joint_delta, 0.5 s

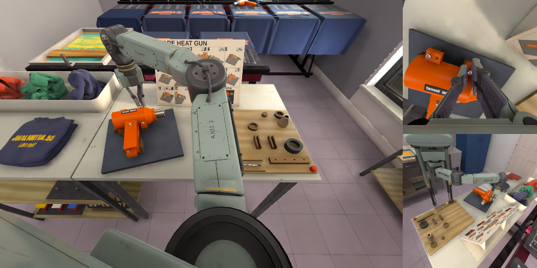R joints -16 104 -94 62 -74 95 22, 653 469 99, -3 -2 -100, 83 -56 -1, 8. Torso joints 611. Base. Head 20 50. Camera 228 26 536, 60 22 -77, 34 -94 0

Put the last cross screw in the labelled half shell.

R502497497509495491510498 B500500500
